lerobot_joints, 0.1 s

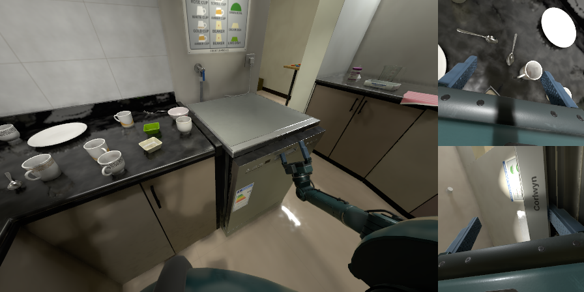R joints 24 45 -46 48 55 77 106, 550 -468 820, 74 6 67, 66 17 -73, 110. L joints 89 80 -61 118 59 -102 80, 446 461 1045, 52 45 -72, 75 -64 15, 110. Torso joints 284. Base. Head -14 37. Camera 112 -22 1226, 78 -19 -60, -24 -97 0
{"right_j1.pos": 24.3, "right_j2.pos": 44.9, "right_j3.pos": -45.9, "right_j4.pos": 48.5, "right_j5.pos": 55.3, "right_j6.pos": 76.9, "right_j7.pos": 106.1, "right_grip.pos": 100, "left_j1.pos": 88.6, "left_j2.pos": 80.1, "left_j3.pos": -61.0, "left_j4.pos": 118.2, "left_j5.pos": 59.3, "left_j6.pos": -102.0, "left_j7.pos": 79.6, "left_grip.pos": 100, "t1.pos": 283.5, "forward.pos": 0.0, "left.pos": 0.0, "turn_left.pos": 0.0, "pan.pos": -14.0, "tilt.pos": 36.9}

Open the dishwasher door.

{"right_j1.pos": 21.2, "right_j2.pos": 45.4, "right_j3.pos": -44.7, "right_j4.pos": 48.3, "right_j5.pos": 55.4, "right_j6.pos": 82.1, "right_j7.pos": 106.7, "right_grip.pos": 100, "left_j1.pos": 88.6, "left_j2.pos": 80.2, "left_j3.pos": -60.9, "left_j4.pos": 118.5, "left_j5.pos": 59.3, "left_j6.pos": -102.0, "left_j7.pos": 79.7, "left_grip.pos": 100, "t1.pos": 283.6, "forward.pos": 0.0, "left.pos": 0.0, "turn_left.pos": 0.0, "pan.pos": -13.9, "tilt.pos": 36.9}
